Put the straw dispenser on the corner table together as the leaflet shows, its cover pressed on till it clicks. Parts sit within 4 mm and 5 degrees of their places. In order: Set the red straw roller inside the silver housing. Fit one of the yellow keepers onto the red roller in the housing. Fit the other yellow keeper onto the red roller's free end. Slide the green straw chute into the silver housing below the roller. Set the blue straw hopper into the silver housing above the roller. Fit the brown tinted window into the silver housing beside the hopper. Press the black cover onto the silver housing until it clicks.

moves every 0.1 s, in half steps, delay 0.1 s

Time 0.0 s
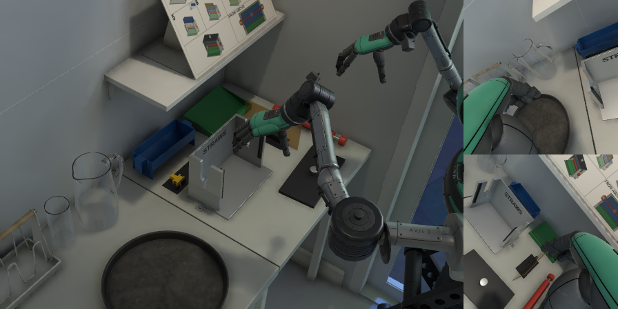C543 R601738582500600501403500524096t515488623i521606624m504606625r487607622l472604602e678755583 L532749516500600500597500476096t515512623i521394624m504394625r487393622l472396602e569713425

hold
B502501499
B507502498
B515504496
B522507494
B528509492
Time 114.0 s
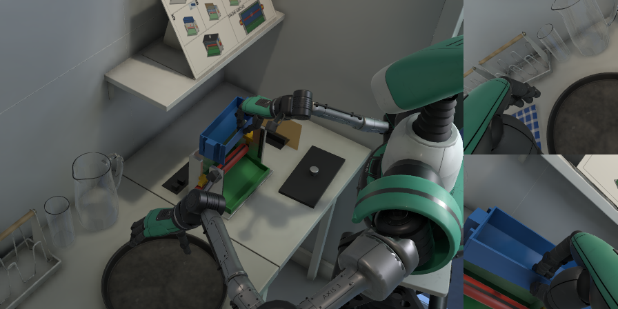C543 R524778568477596517422472556000t515540624i524551626m507553625r490543556l478542551e632771564 L476779463500600500595500468096t515512623i521394624m504394625r487393622l472396602e533724376

R497504501498508499500
R498506499498508499500
R497506498498508499500
R497504498498508499500
hold
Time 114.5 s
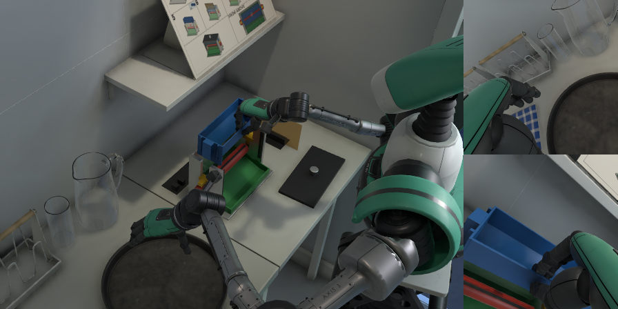C543 R523780567479596517426473561000t515540624i524551626m507553625r490543556l478542551e629772561 L476779463500600500595500468096t515512623i521394624m504394625r487393622l472396602e533724376

hold
hold
R502506501
R502514501501498498500
R500520500
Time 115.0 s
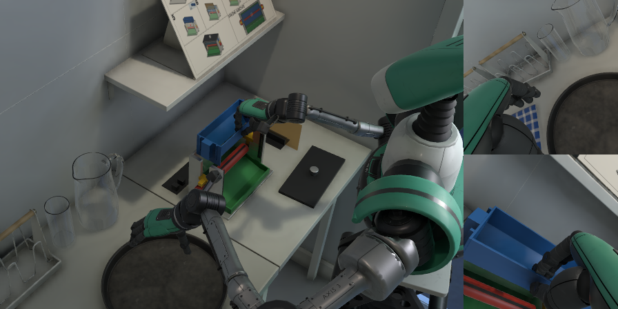C543 R523781568480597517427474563000t515540624i524551626m507553625r490543556l478542551e629773561 L476778463500600500595500468096t515512623i521394624m504394625r487393622l472396602e533724376

R501522498
R501528498
R501534498
R501544498
R501550498e518500498
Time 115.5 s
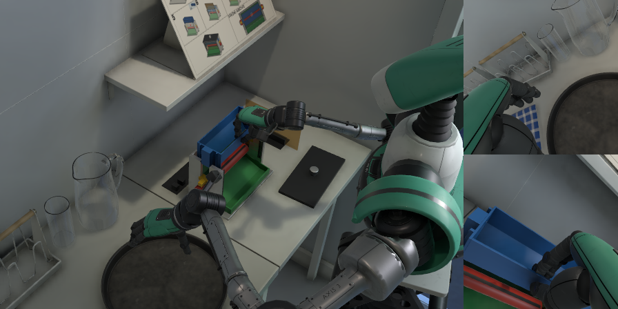C543 R523788568481597517426475562000t515540624i524551626m507553625r490543556l478542551e631773560 L476779463500600500595500468096t515512623i521394624m504394625r487393622l472396602e533724376

R502546501
R502534501
R501524498
R501516498
hold
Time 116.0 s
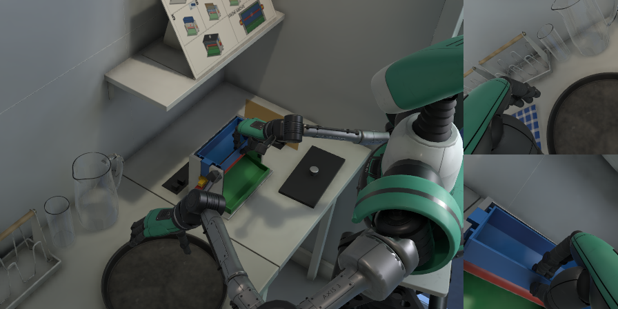C543 R523799568481597517426474562000t515540624i524551626m507553625r490543556l478542551e634773558 L476779463500600500595500468096t515512623i521394624m504394625r487393622l472396602e533724376

R500500500
hold
hold
Rt503519492i497489495m499490494
Rt500501500i500499500m500499500
R500498500t500499500i500501500m500501500
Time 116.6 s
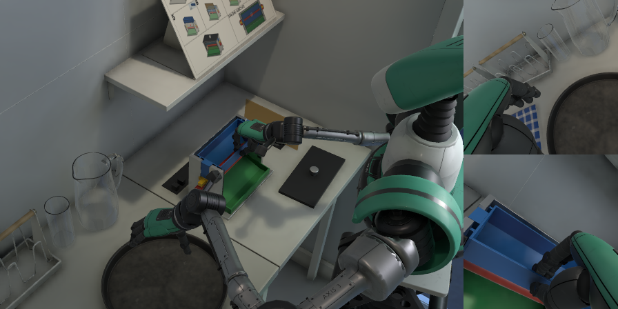C543 R523799568481597517426474562000t515540624i524551626m507553625r490543556l478542551e634773558 L476778463500600500595500468096t515512623i521394624m504394625r487393622l472396602e533724376

Rt500499500i500502500m500502500
Rt500499499i500505500m500502499
Rt500499499i500504500m500503500
Rt500493499i500508498m499508500r500498504l501498502
Rt501490500i500516497m499509500r500499503l500499503
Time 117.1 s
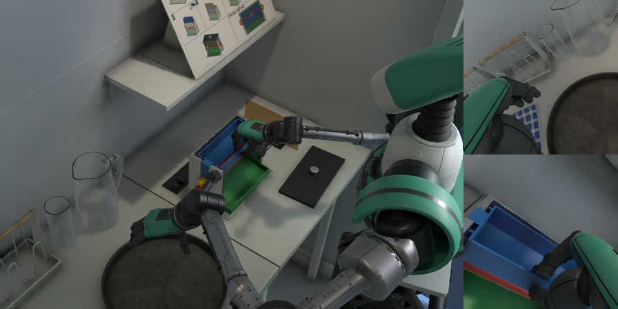C543 R523799568481597517426474563005t514535624i524553627m507557625r490543556l478542551e634773558 L476779463500600500595500468096t515512623i521394624m504394625r487393622l472396602e533724376

Rt501494501i500512498r500498507l501498506
Rt500499501i500506500r500499505l500499504
R500496500t500497500i500504501m500505500r500500504
R500482500t500496500m500505500r500500502l500500502
R502466501500502500500r500500502
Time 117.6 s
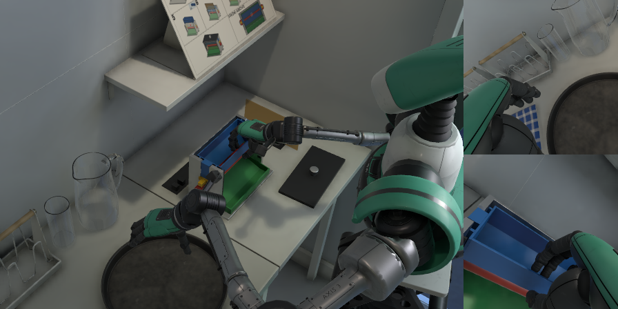C543 R523799568481597517426474562023t515528624i524566625m506566625r490541563l478540557e634773558 L476779463500600500595500468096t515512623i521394624m504394625r487393622l472396602e533724376

R504450505500508500500
R512446510500516500500r500499501l500500501
R528456526500526500500
R542472537498534499500
R550484545499538497500e506502494
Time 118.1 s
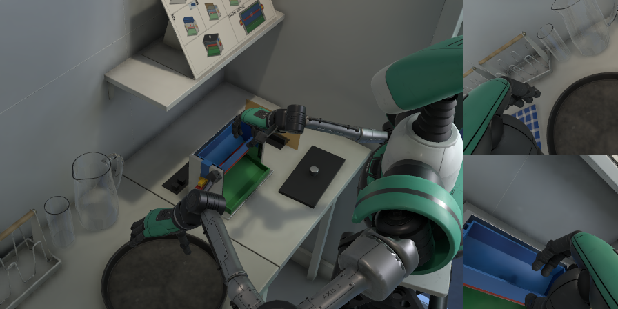C543 R526788570482597519434474570030t515524624i524569625m506569625r490540566l478540559e632774558 L476779463500600500595500468096t515512623i521394624m504394625r487393622l472396602e533724376

R552492549499540497500l501499501e507502497
R551496550498540499500
R548498551497540498500
R547498552499540497500
R546504554499540497500
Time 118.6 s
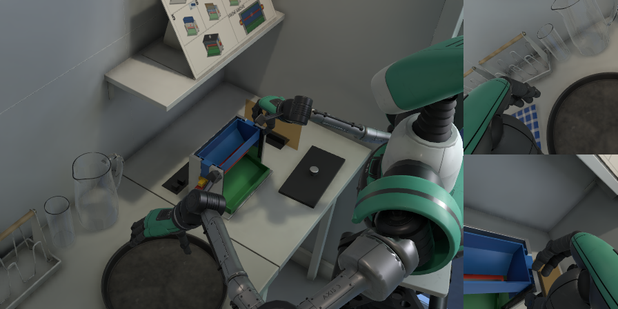C543 R539785582490597521462476589030t515524624i524569625m506569625r490540566l479539560e634775556 L476779463500600500595500468096t515512623i521394624m504394625r487393622l472396602e533725376

R545510556499540497500
R543514559499540497500
R539520561498538496500e492500502
R535526564497538498500e488498504
R530532567497540498500
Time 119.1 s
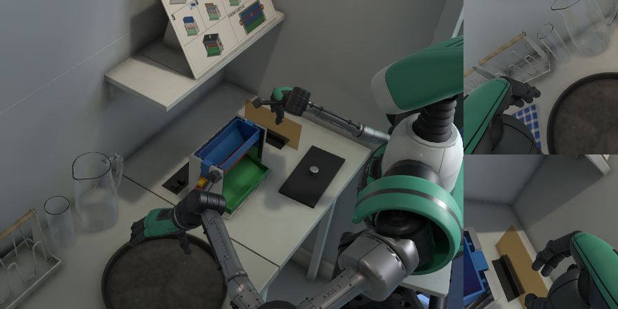C543 R551788597500598522495478597030t515524624i524569625m506569625r490540566l479539560e633776554 L476778463500600500595500468096t515512623i521394624m504394625r487393622l472396602e533725376

R521538569497540498500
R512542570497538498500
R503540569497538498500
R492530567497538498500
R484518561497536498500
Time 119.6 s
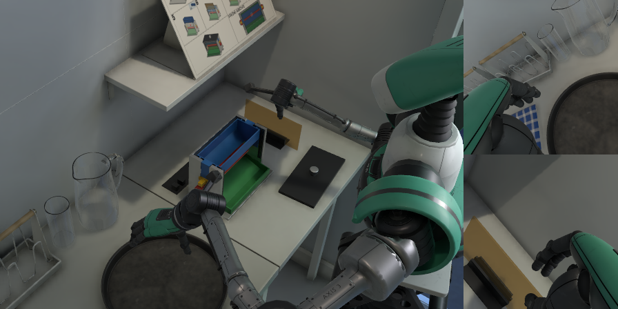C543 R556799616509598515532483593030t515524624i524569625m506569625r490540566l479539560e620775556 L476778463500600500595500468096t515512623i521394624m504394625r487393622l472396602e533724376

R481510550496532499500
R485508538497524501500
R491506525499516502500
R495506516499510502500
hold
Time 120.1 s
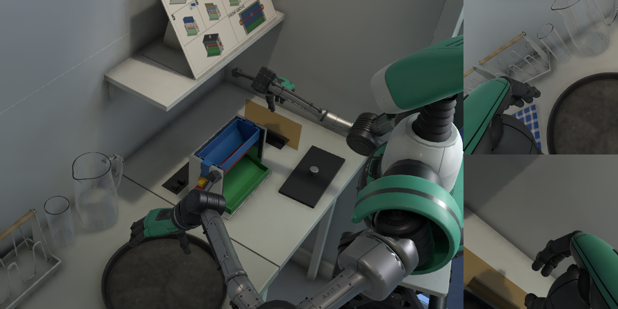C543 R552802626512599510552485584030t515524624i524569625m506569625r490540566l479539560e608771559 L476779463500600500595500468096t515512623i521394624m504394625r487393622l472396602e533724376

hold
R499508494
R497518491500496500500
R497528491
R499530494
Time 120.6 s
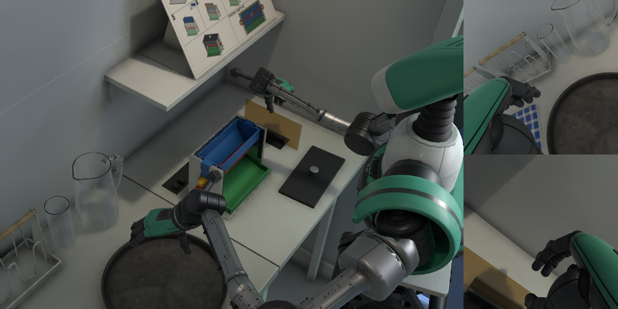C543 R552805626512599509552486584030t515524624i524569625m506569625r490540566l479539560e607772558 L476779463500600500595500468096t515512623i521394624m504394625r487393622l472396602e533724376

R499526497
R498518499
R500510500
hold
hold
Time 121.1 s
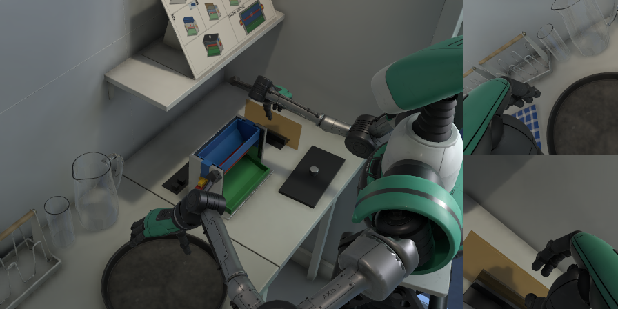C543 R551810626512599509552486584030t515524624i524569625m506569625r490540566l479539560e607772557 L476778463500600500595500468096t515512623i521394624m504394625r487393622l472396602e533724376

Rt500503500i500498500m500498500
Rt500505500i500496500m500496500
Rm500496500
Rt500504500i500496500m500496500
Rt500504500i500496500m500496500
Rt500504500i500496500m500496500
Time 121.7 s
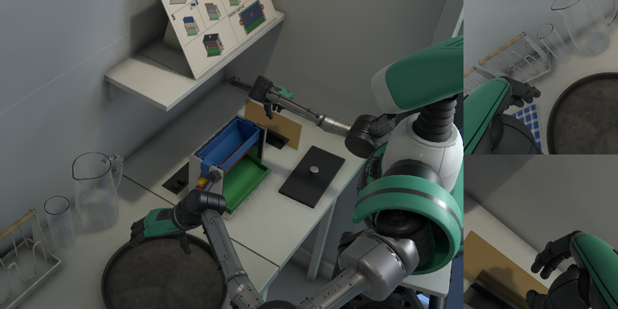C543 R551810626512599509552486584020t515530624i524564625m506564625r490540566l479539560e607772557 L476778463500600500595500468096t515512623i521394624m504394625r487393622l472396602e533724376

Rt500504500i500496500m500496500
Rt500504500i500496500m500496500
Rt500504500i500496500m500496500
Rt500504500i500495500m500496500
Rt500504500i500495500m500496500
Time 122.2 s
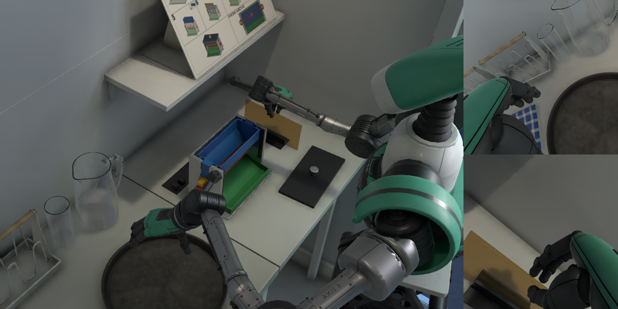C543 R551810626512599509552486584008t515535624i524558625m506558625r490540566l479539560e607772557 L476778463500600500595500468096t515512623i521394624m504394625r487393622l472396602e533724376

Rt500504500i500495500m500495500
Rt499500500i500499500m500495500
Rt500502500i499498500m500500499
Rt501517494i498492497m500495497r500501499l500501498
Rt504531485i496485493m499489493r500500497l500500497
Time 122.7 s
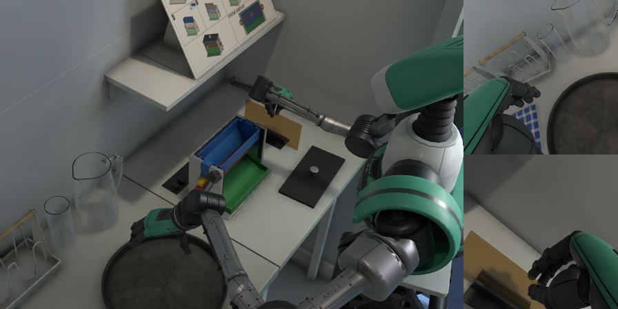C543 R551810626512599509552486584002t515537625i524554626m506553625r490540566l479539560e607772557 L476778463500600500595500468096t515512623i521394624m504394625r487393622l472396602e533724376

Rt505538478i495480490m498483490l501500497
Ri495480490r500500497l501500497
Ri495479489m498482489r500500497
Ri495479490r500500497l500500498
Rr500500497l500500498
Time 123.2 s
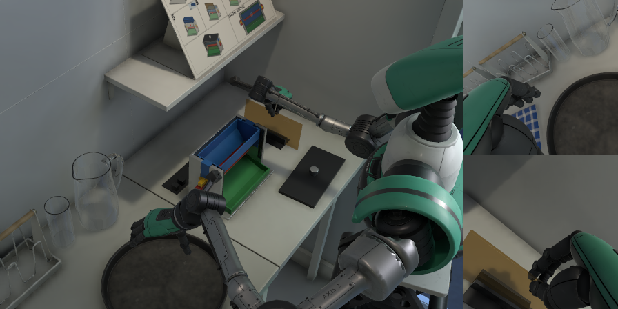C543 R551810626512599509552486584000t516541624i525554626m507554625r490540561l479539555e607772557 L476778463500600500595500468096t515512623i521394624m504394625r487393622l472396602e533724376

hold
R500496500r500501497l500501498
R500486500
R501474498e505496511
R503462499499500502500t505535480r499501499l500501499
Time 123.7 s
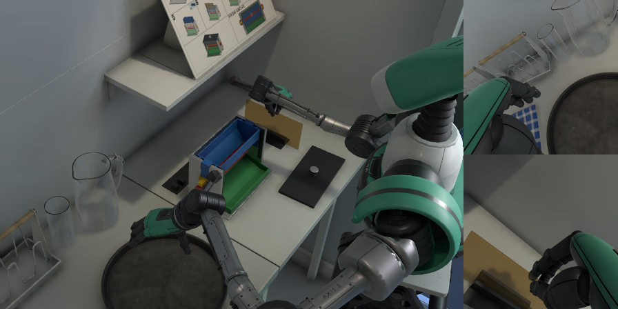C543 R551808626512599509552486584000t515541624i523554626m506554625r491541557l479540552e608772558 L476779463500600500595500468096t515512623i521394624m504394625r487393622l472396602e533724376

R511458495499496502500
R529458481499490502500
R544460469500480500500r500502499l500501499
R545452468501470498500
R536440471501466498500
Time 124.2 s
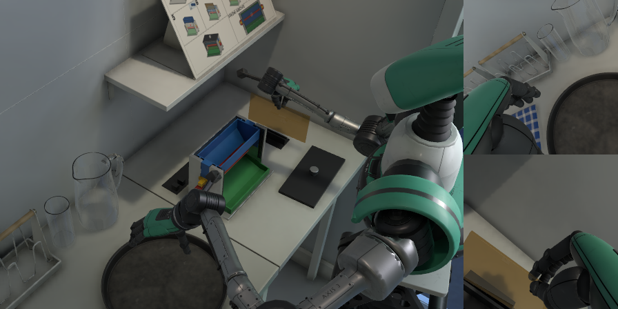C543 R556799622510599510546487588000t515541624i523554626m506554625r490542556l478541551e616774558 L476779463501600500595499468096t515512623i521394624m504394625r487393622l472396602e533724376

R521432475498464499500
R508430481498462499500
R497430483498462499500
R489430483498462499500e517486525
R482428483498462499500e507484529
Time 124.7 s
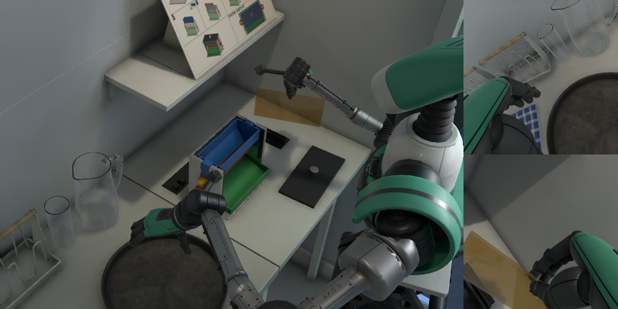C543 R561782616507599513514486598000t515541624i523554626m506554625r490543556l478542551e629773560 L476779463501600500595499468096t515512623i521394624m504394625r487393622l472396602e533724376

R478428483497462501500e497484527
R472434477497462501500
R467442466499462502500
R462454456500462500500
R460464448498462499500
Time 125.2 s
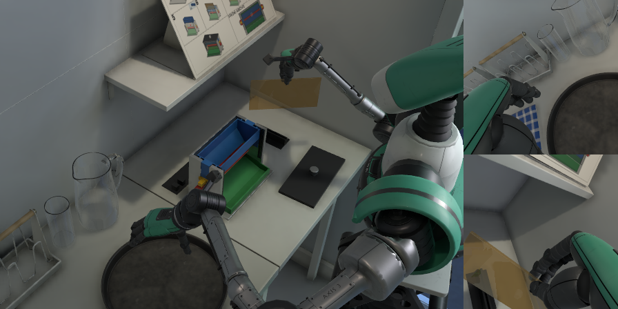C543 R554764609502599513476487596000t515541624i523554626m506554625r490543556l478542551e627769566 L476778463500600500595500468096t515512623i521394624m504394625r487393622l472396602e533724376

R457472438497462501500
R455480430499462502500
R453486426499462502500
R452492423498462499500
R451496422498462499500e477500499
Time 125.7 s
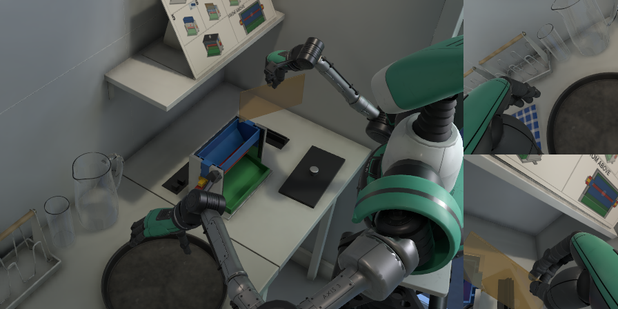C543 R542758592498599513445488583000t515541624i523554626m506554625r490543556l478542551e621769566 L476778463500600500595500468096t515512623i521394624m504394625r487393622l472396602e533724376

R452500420497462501500e478500497
R452506420497464501500
R455512423499466502500
R462518437499470502500
R473520454499478502500
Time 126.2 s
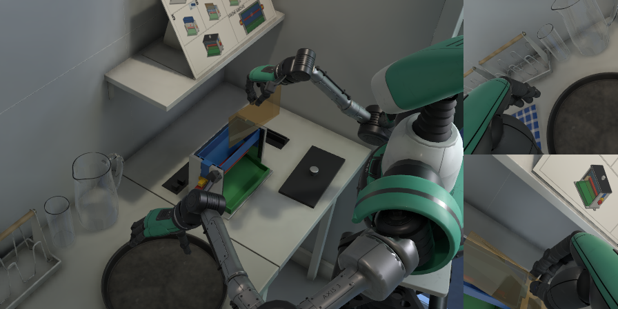C543 R530760573495599511423489563000t515541624i523554626m506554625r490543556l478542551e616769565 L476779463500600500595500468096t515512623i521394624m504394625r487393622l472396602e533724376

R483518472498486499500
R491516485498492499500
hold
R499502497
hold
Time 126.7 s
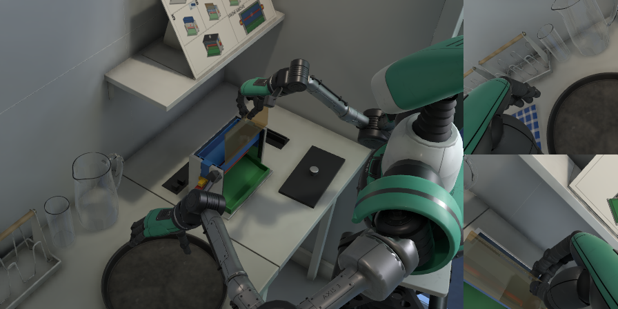C543 R526764566494599510416490553000t515541624i523554626m506554625r490543556l478542551e616770563 L476778463500600500595500468096t515512623i521394624m504394625r487393622l472396602e533724376

hold
R500502500501500503500
R501506498501500506500
R501508498503498507500t504534481i495479489
R501508498503498507500
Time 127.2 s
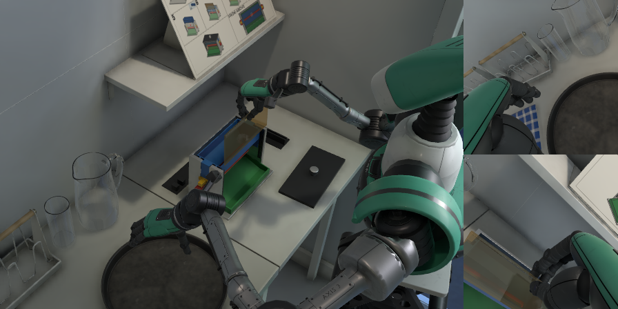C543 R526765566492599510416487553000t515541624i523554626m506554625r490543556l478542551e618771563 L476779463500600500595500468096t515512623i521394624m504394625r487393622l472396602e533724376

R501508498501500506500
R499508497501500506500i494482490
R499504497
hold
hold
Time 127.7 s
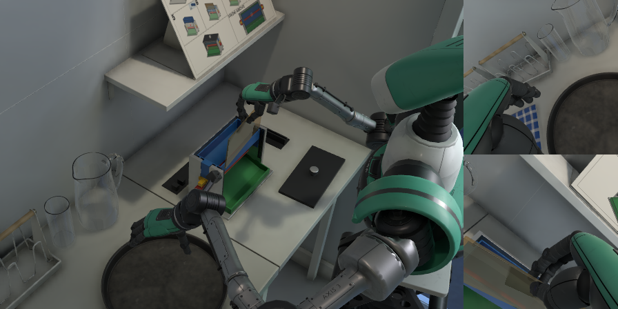C543 R525767566488599512416483552000t515541624i524552625m506554625r490543556l478542551e621772562 L476779463500600500595500468096t515512623i521394624m504394625r487393622l472396602e533724376

hold
R500498500500502500500
R500498500501506498500
R498498499501508496500
R498500499501508496500t506535480i495481491
R498500499501508496500
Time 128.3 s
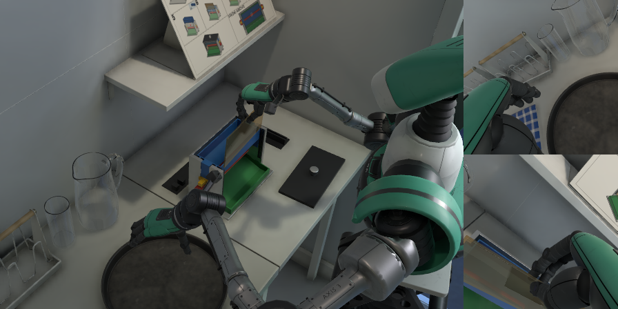C543 R525767566490599512418484555000t515541624i524553625m506554625r490543556l478542551e619772562 L476778463500600500595500468096t515512623i521394624m504394625r487393622l472396602e533724376

R500498500502508497500
R499498502501506498500i496479489
R500500500499506497500
R498498499
Ri494481491
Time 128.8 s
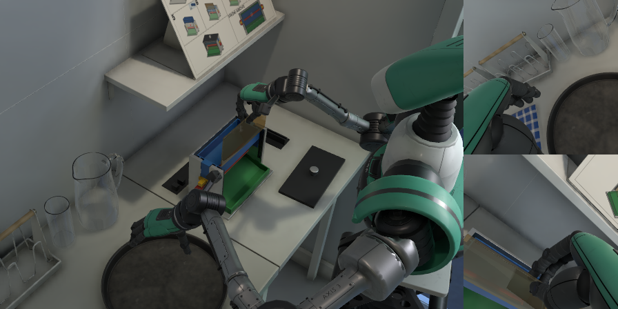C543 R525767566493599513421486560000t515540624i525552625m506553624r490543556l478542551e616772561 L476778463500600500595500468096t515512623i521394624m504394625r487393622l472396602e533724376

hold
hold
R502502501
R502506501499498497500
R502512501498498496500
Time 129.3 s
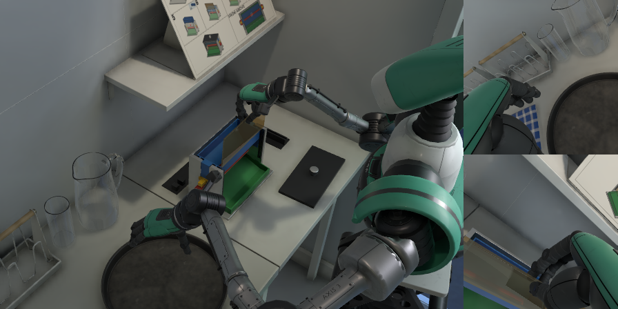C543 R525767566493599513421487560000t515540624i525552625m506553624r490543556l478542551e616772561 L476778463500600500595500468096t515512623i521394624m504394625r487393622l472396602e533724376

R500520500
R501536498
R501550498
R503558499
R502562501
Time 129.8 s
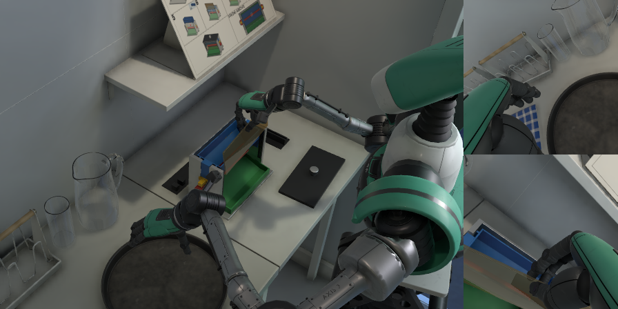C543 R525777565495599513421488560000t515540624i525552625m506553623r490543556l478542551e621773559 L476778463500600500595500468096t515512623i521394624m504394625r487393622l472396602e533724376

R503564502i493481490m499484491
R502564504
R504554505
R506540509t505536480m500485493
R506532513t505539478i494483491m500485492
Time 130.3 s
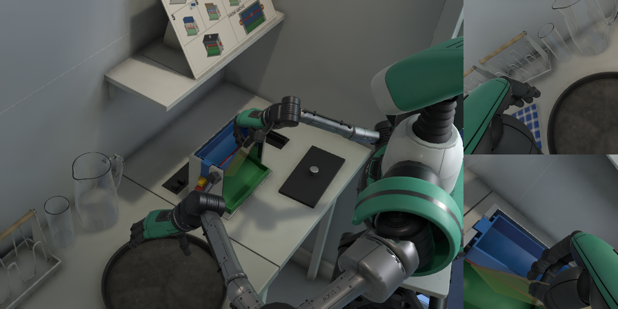C543 R525789564495599514420488559000t516539624i525551625m505551622r490543556l479542550e626774557 L476779462501600500595500468096t515512623i521394624m504394625r487393622l472396602e533724376

R505528518496502502500
hold
hold
hold
R507508514
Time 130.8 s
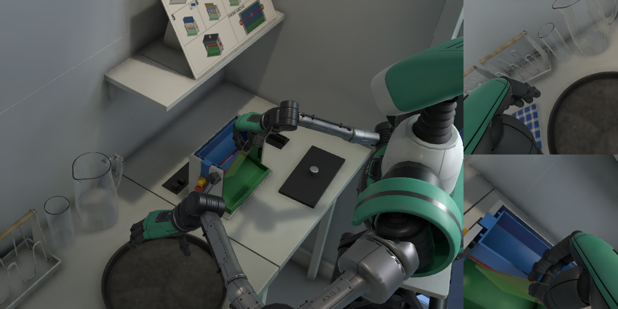C543 R524791563496599514420489558000t515538624i523551625m505551622r490543555l479543549e626775557 L476779462501600500595500468096t515512623i521394624m504394625r487393622l472396602e533724376

R507500512
R507490507
R509480501
R514462493e501498506
R518446483e493496507
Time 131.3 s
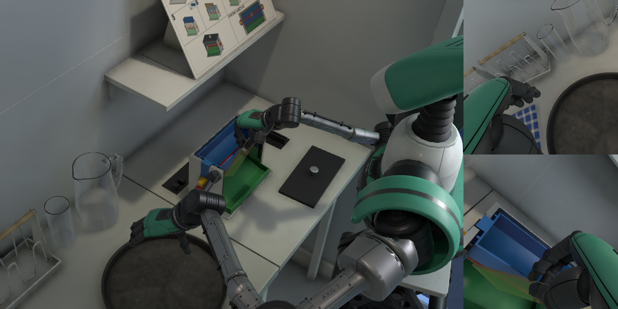C543 R526788563496599513420489559000t515539624i523551625m505552623r490543556l478542550e626775557 L476779463501600500595499467096t515512623i521394624m504394625r487393622l472396602e533724376

R520432477
R521424475t507539478m500483490
R514422476
R504420476
R490424472
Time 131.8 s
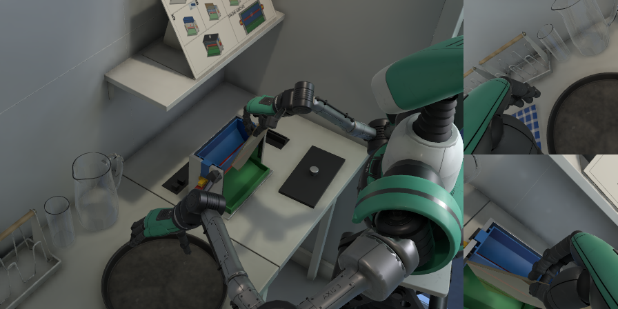C543 R530770557494599512421488560000t515539624i523551625m505552624r490543556l478542550e621774558 L476778463500600500595500468096t515512623i521394624m504394625r487393622l472396602e533724376

R477430466
R464442457e409492467
R455454451e412510404
R451468446e423510385
R449478443e437496413
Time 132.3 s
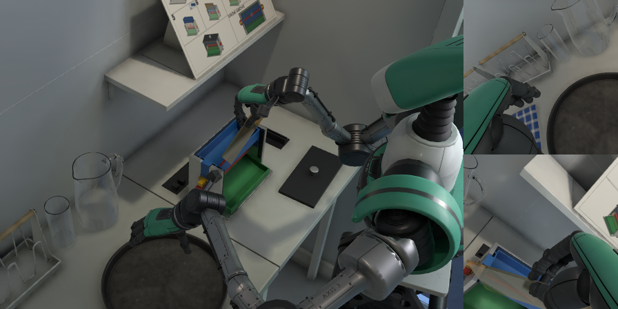C543 R522755547495599511421489560000t515539624i523551625m506552624r490543556l478542550e599773548 L476778463500600500595500468096t515512623i521394624m504394625r487393622l472396602e533724376

R450488445e452486456
R454494453502500501500t506538479i495482491m499482489e463484480
R466500468e475488491
R478500478
R491500489
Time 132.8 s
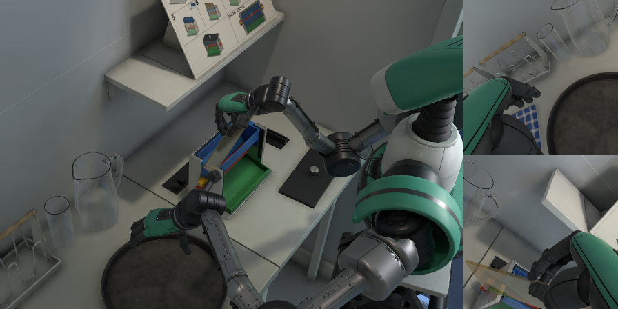C543 R510753535495599512421489560000t515539624i525551625m506552624r490543556l478542550e586770535 L476779463500600500595499468096t515512623i521394624m504394625r487393622l472396602e533725376

hold
hold
R500498500
R499500502
R491504511497500498500
R482510524494500494500
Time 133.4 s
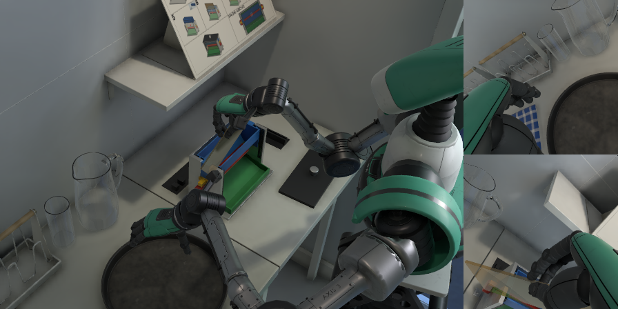C543 R510753534495599512421488560000t515539624i525551625m506552624r490543556l478542550e586770535 L476778463500600500595500468096t515512623i521394624m504394625r487393622l472396602e533725376

R472518535493500488500
R470528542491500485500
R482532538491500489500
R500530529496500495500t507538479m499482488e515504522
R515520524e522506539
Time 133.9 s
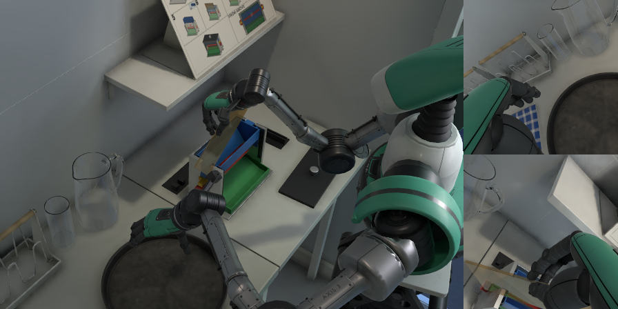C543 R504759542504600505420501560000t515539624i525551625m506552624r490543556l478542550e583768536 L476779463500600500595500468096t515512623i521394624m504394625r487393622l472396602e533725376

R522510529501500498500e522500550
R522504531501500498500e521498552
R523504534504500498500e522494550
R524506533504500498500e524498540
R524508533503500495500i494483491m499481487
